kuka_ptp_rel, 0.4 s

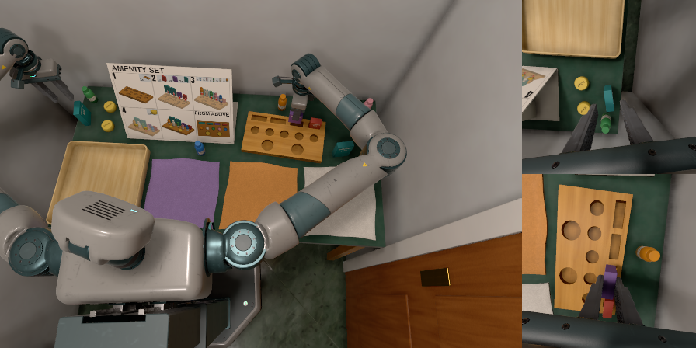R joints 91 63 -91 101 -90 89 -40, 583 -428 104, 0 0 -100, 98 -21 0, 21. L joints 93 55 -84 91 -88 99 -137, 634 400 178, 0 0 -100, -11 99 0, 44. Torso joints 632. Base. Camera -30 -275 1161, 34 -1 -94, -3 -100 0

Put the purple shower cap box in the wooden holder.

R: PTP_REL {A1 -2.08, A2 0.04, A3 -0.42, A4 -0.77, A5 -1.28, A6 -2.14, A7 -1.04}
R: GRIP(18.8)
